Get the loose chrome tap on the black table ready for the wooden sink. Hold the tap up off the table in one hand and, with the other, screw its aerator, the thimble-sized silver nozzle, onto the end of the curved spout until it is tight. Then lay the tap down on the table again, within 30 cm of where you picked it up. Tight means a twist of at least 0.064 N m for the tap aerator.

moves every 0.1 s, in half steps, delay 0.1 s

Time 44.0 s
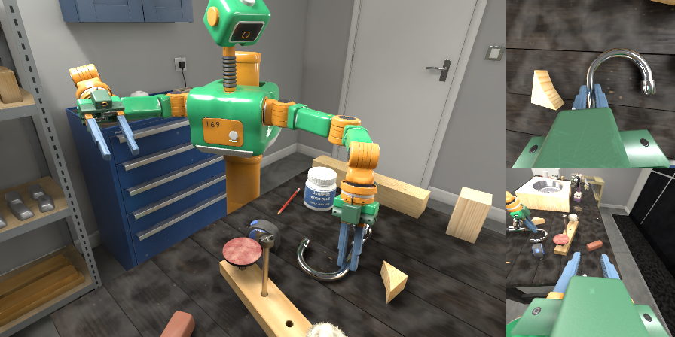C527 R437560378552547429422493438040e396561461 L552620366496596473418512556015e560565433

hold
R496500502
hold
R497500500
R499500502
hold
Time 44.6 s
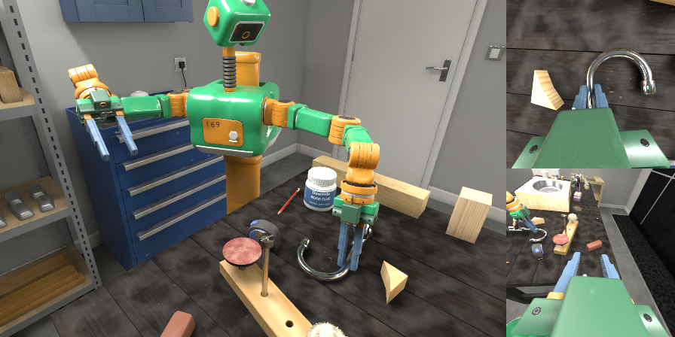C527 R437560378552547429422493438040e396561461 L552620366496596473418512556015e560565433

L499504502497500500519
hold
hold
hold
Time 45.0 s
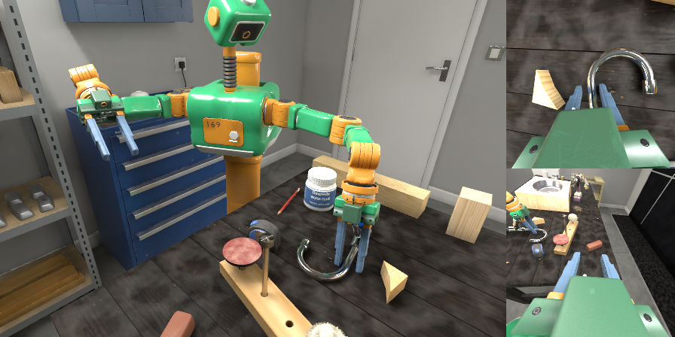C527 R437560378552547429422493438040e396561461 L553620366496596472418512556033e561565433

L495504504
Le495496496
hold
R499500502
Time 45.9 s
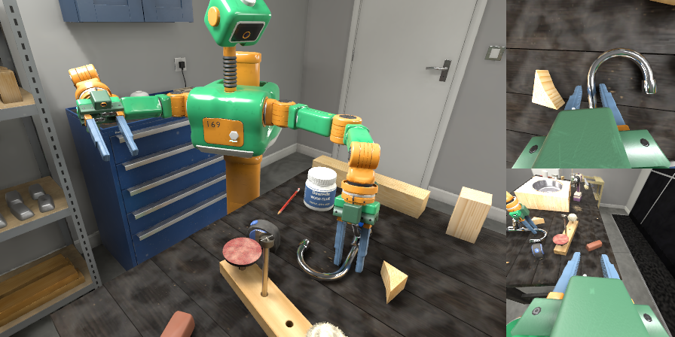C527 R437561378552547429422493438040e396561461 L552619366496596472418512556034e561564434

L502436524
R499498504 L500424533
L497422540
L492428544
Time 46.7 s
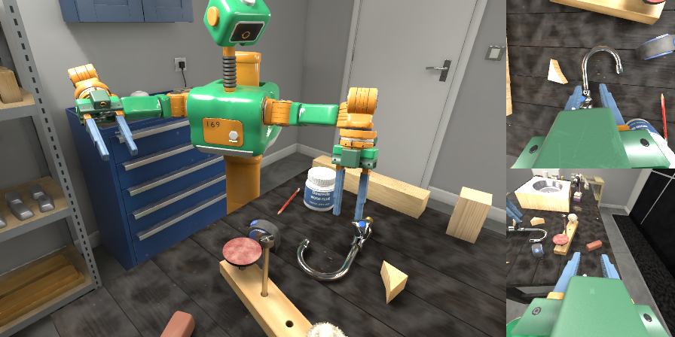C527 R437560378552547429422493438040e396561461 L551594378496596472418513555034e566558440

L497496508
hold
hold
R499500504
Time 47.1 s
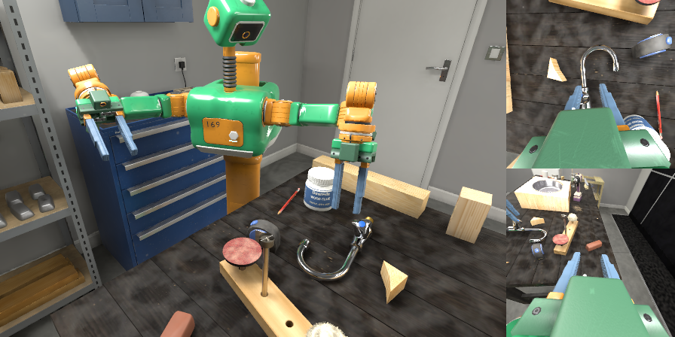C527 R437560378552547429422493438040e396561461 L551593379495596472418512555034e566557440

hold
hold
hold
hold
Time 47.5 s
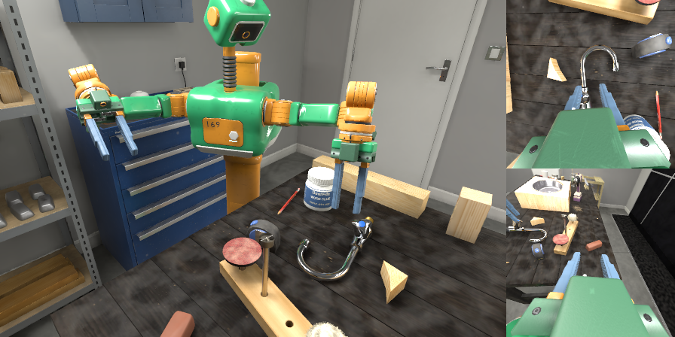C527 R437560378552547429422493438040e396561461 L551593379495596472418512555034e566557440

hold
hold
hold
hold
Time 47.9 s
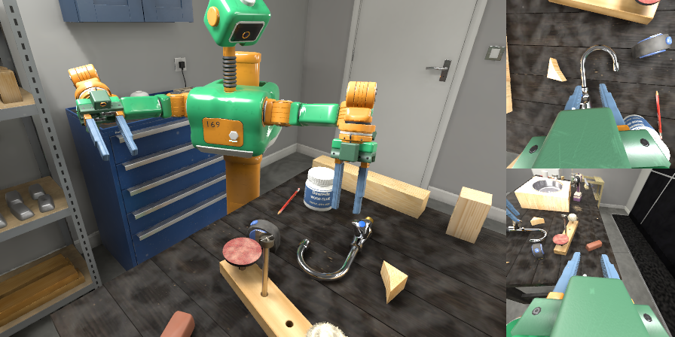C527 R437560378552547429422493438040e396561461 L551593379495596472418512555034e566557440

done
